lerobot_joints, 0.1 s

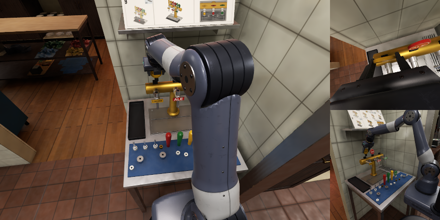R joints -12 32 69 -9 47 16, 662 102 331, 55 0 -84, 0 -100 1, 58. Torso joints 511. Base. Head -8 47. Camera 20 143 756, 67 -9 -74, -13 -99 0
{"j1.pos": -12.0, "j2.pos": 31.6, "j3.pos": 69.3, "j4.pos": -9.3, "j5.pos": 47.0, "j6.pos": 16.2, "grip.pos": 53, "t1.pos": 511.1, "forward.pos": 0.0, "left.pos": 0.0, "turn_left.pos": 0.0, "pan.pos": -7.6, "tilt.pos": 47.4}

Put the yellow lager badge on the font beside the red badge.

{"j1.pos": -12.4, "j2.pos": 34.3, "j3.pos": 65.0, "j4.pos": -9.2, "j5.pos": 48.4, "j6.pos": 16.3, "grip.pos": 49, "t1.pos": 511.1, "forward.pos": 0.0, "left.pos": 0.0, "turn_left.pos": 0.0, "pan.pos": -7.6, "tilt.pos": 47.4}
